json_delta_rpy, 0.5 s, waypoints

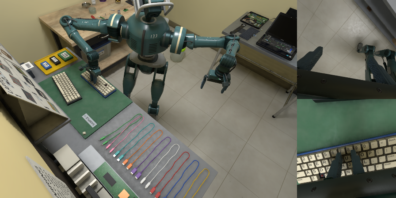R 301 -316 855, 16 -9 -98, -48 -88 0, 22. L 322 472 1069, 0 0 -100, 0 -100 0, 110. Base. Camera 1074 210 1825, -60 -8 -80, -24 97 8

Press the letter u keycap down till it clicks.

{"right": {"position": {"x": -0.1, "y": 0.0, "z": 5.3}, "rotation": {"roll": 0.2, "pitch": 0.7, "yaw": 0.0}, "grip": 0.02}, "left": {"position": {"x": 0.0, "y": 0.1, "z": 0.0}}}
